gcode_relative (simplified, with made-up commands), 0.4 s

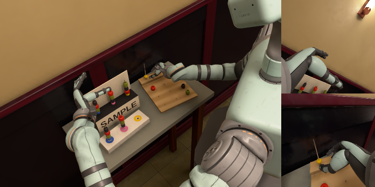R 524 -294 76, 73 22 -65, 29 -96 0, 22, tips 13 15 104, 13 63 105, 5 37 62. L 487 115 402, -7 -100 -4, -98 8 -19, 81, tips 13 10 103, 18 -89 104, 3 -89 105. Camera 17 538 962, 40 -56 -72, -87 -47 -12

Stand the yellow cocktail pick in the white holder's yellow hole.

T1 G91 G1 X2.4 Y-3.2 Z-1.8 A0.1 B0.0 C-0.1 S22.1
T2 G91 G1 X-0.1 Y-0.3 Z0.0
